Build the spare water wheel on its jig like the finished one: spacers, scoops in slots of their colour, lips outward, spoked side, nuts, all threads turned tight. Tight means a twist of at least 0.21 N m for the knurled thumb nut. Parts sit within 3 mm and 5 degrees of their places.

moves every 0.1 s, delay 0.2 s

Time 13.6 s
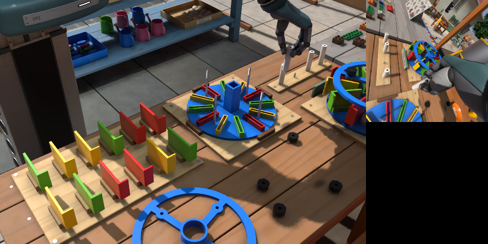C539 R563625474501600501599499485006t515534624i522557626m504555625e466516484

R467501462500508501500
R473501470500507500500
R481500479500505500500
R490500488
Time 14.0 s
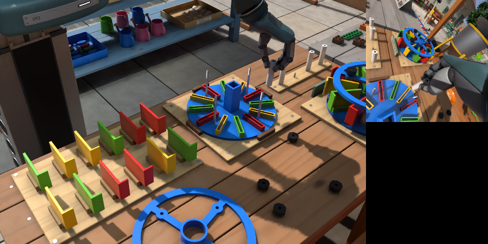C539 R550626459501600501596499473006t515534624i522557626m504554625e461510478

hold
hold
hold
R499501499
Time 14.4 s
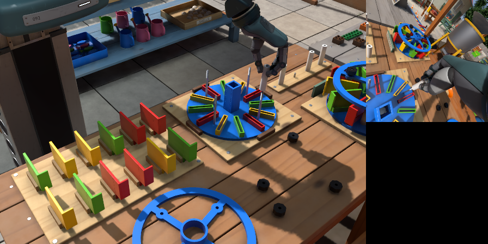C539 R547626456501600501596499471006t515534624i522557626m504554625e459509477

R499503499
R499504499499500499500
R500505499
R500506500
R500506500
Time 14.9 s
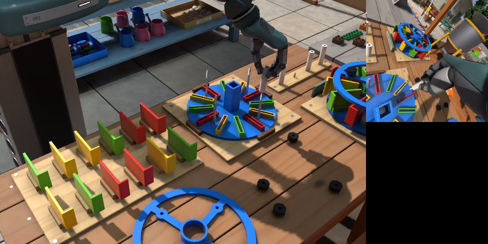C539 R547627456502600500596499472006t515534624i522557626m504554625e460510476

R500506500
R499505500
R499504500
R500502500
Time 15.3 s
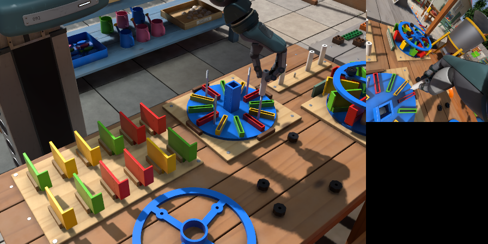C539 R547629456502600500596498472006t515534624i522557626m504555625e461511476

hold
hold
hold
R500511500
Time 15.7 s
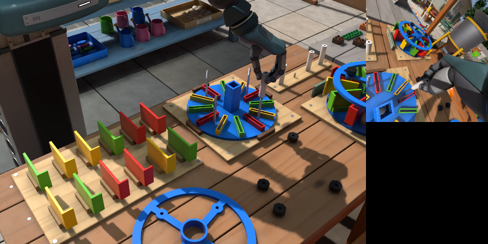C539 R547630456502600500596498472006t515534624i522557626m504555625e461512476

R500523500
R500530501
R500531501m501497498
R499529500
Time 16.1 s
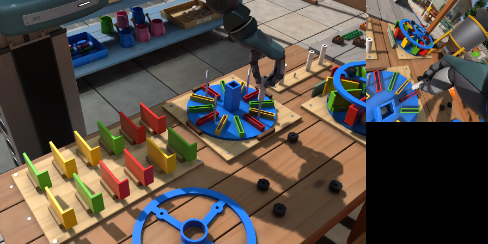C539 R547637456502600500596499472006t515534624i522557626m504555625e465517475

R499525500500501499500
R500519500
R500513500500500500500
R500507500
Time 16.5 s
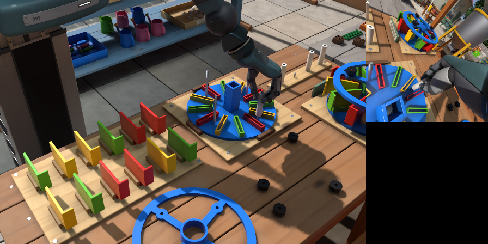C539 R547647456502600501596498471006t515534624i522557626m504554625e468523474

hold
hold
hold
Rt501505499i499496499m500499500
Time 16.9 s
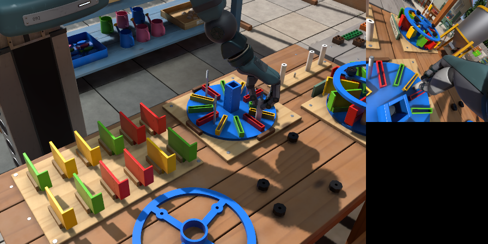C539 R547651456502600501596498471006t515534624i522557626m504554625e470526474

Rt500501500i500499500m500499500
Rt500498500i500502500m500502500
Rt500496500i500504500m500504500
Rt500490499i500512499m500514500
Rt500489499i499513499m500515500
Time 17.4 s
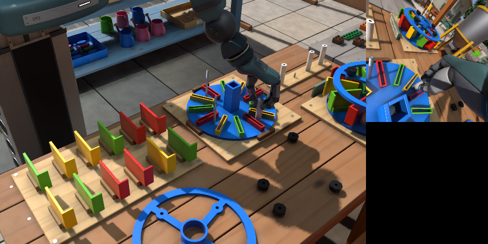C539 R547651456502600501596498471010t515532625i522558626m504555625e470526474

Rt500494500i499508500m500510500
Rt500499500i499503500
hold
Ri500499500
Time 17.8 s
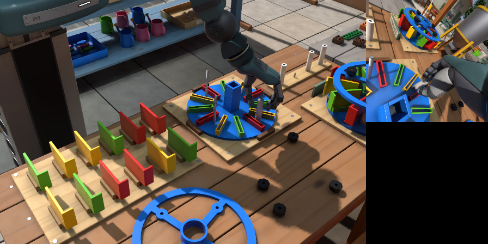C539 R547651456502600501596498471032t515523624i521570625m504569625e470526474

R500493500
R500481500
R503469498
R507462495
R516464489500501501500
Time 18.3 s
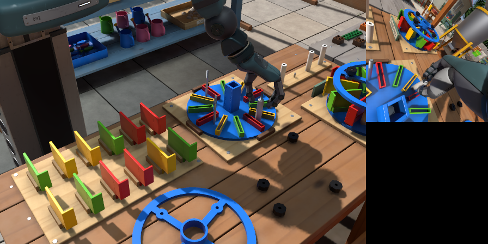C539 R547646456502600501596498471030t515524624i521569626m504569625e467521474

R525473483
R526485482500501501500
R521494486
R513498491
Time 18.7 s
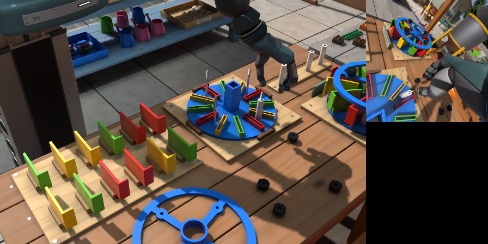C539 R554633452501600500596499470030t515524624i521569626m504569625e465518474

R506499496500500500500
hold
hold
R499501500
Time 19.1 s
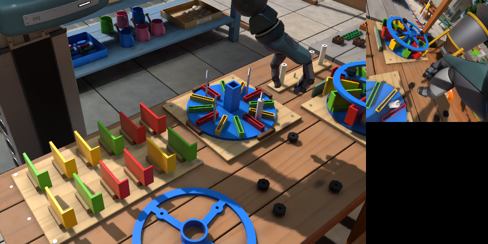C539 R560632448500600500595500470030t515524624i521569626m504569625e467522472

hold
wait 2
B500500501
B496500510
B491500526
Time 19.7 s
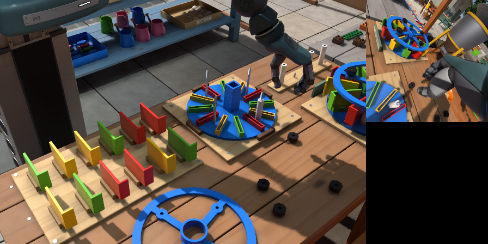C539 R560632448500600500595500470030t515524624i521569626m504569625e467522472

R500499502 B484499545
R500498503 B480499558
B477499563
B478499562
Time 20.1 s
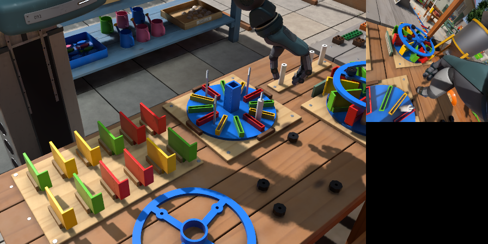C539 R561632462500600501597500476030t515524624i521569626m504569625e467522481

B481499556
B485499543
B491500525
R500501498
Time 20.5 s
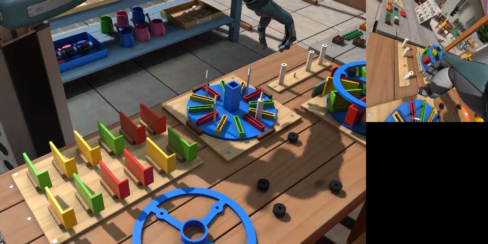C539 R559632501500600500600500495030t515524624i521569626m504569625e463522502

R500501497500500500500
hold
R500499501
hold
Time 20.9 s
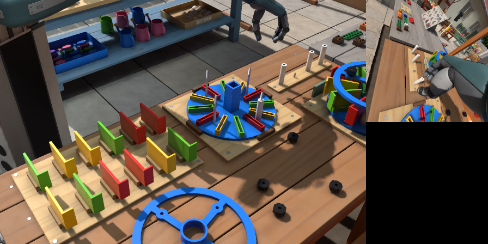C539 R558632510500600500600500499030t515524624i521569626m504569625e462522507

hold
R516502494500501500500
R530506490
R534518488500501500500
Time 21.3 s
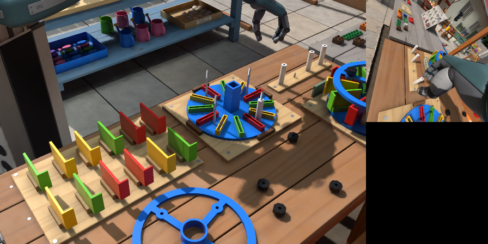C539 R558632510500600500600500499030t515524624i521569626m504569625e462522507

R529528489500501500500
R518530493500501500500
R507525497
R502514499
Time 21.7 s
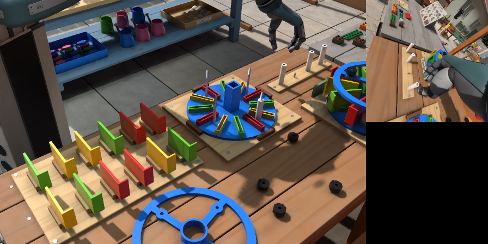C539 R570639505499600500600501497030t515524624i521569626m504569625e469536505

R500505500
hold
hold
hold
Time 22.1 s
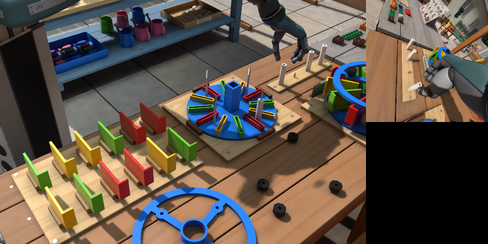C539 R572646505500600500600500497030t515524624i521569626m504569625e471543504

R500509500
R500518500
R500522500
R500517500500500499500
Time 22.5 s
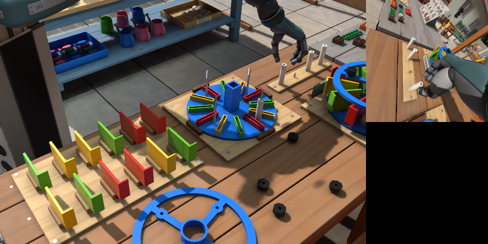C539 R572650505500600500600500497030t515524624i521569626m504569625e471546504

R499510500
hold
R500500500
Rt500504500i500494500m500495500
